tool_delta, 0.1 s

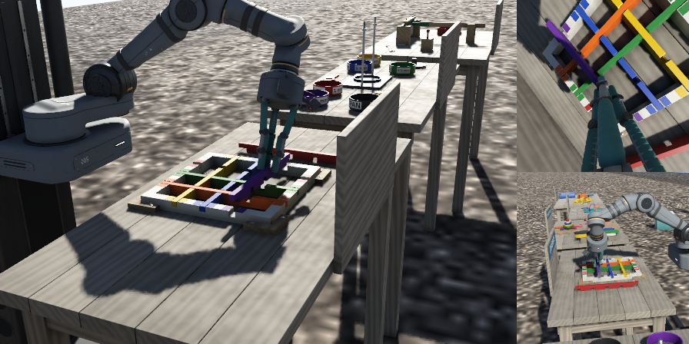R 9 437 1176, -20 87 -45, -91 0 41, 20. Base. Camera 492, -1 36 93, 100 2 0

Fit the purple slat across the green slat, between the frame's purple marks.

R497500504500500500481 B500500500
